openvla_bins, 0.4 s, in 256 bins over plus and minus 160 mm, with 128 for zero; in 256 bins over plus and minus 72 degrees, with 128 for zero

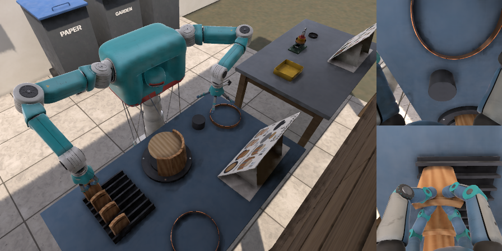R -425 246 988, -8 60 80, 100 5 6, 15, tips 0 -14 120, 15 0 121, 0 14 120, -14 0 120. L 158 -137 1358, 0 65 76, 98 17 -14, 126, tips 0 105 99, 104 0 100, 0 -104 100, -104 0 100. Base. Camera 1067, 1 -65 -76

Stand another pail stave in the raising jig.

146 78 99 128 131 132 0 128 128 128 128 128 128 128 128 128 128 128 128 128 128 128 128 128 128 255 128 128 128 128 128 128 128 128 128 128 128 128 128 128 128
